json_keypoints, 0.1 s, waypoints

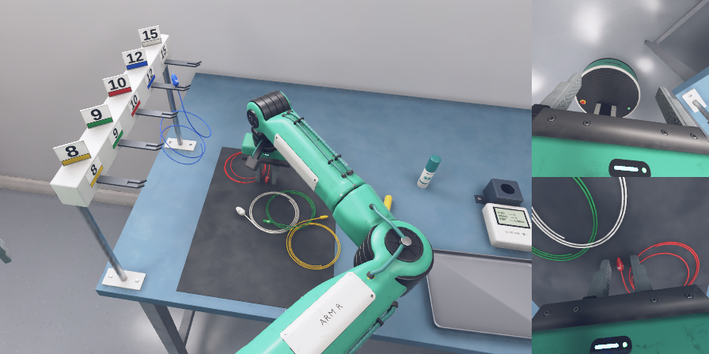R 528 -624 14, 1 0 -100, 63 78 0, 29. L 500 -25 120, 0 0 -100, 0 -100 0, 110. Camera 0 -321 733, 56 -32 -76, -47 -88 2
{"right": {"points": [527.2, -623.5, 133.8, 512.4, -642.7, 13.7, 543.3, -604.6, 13.8]}, "left": {"points": [500.8, -24.8, 240.1, 500.5, -89.6, 120.0, 500.5, 40.4, 120.2]}}

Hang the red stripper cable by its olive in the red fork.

{"right": {"points": [527.3, -623.3, 133.1, 512.6, -642.9, 13.1, 543.3, -604.6, 13.2]}, "left": {"points": [500.5, -24.6, 240.2, 500.3, -89.6, 120.2, 500.3, 40.4, 120.2]}}
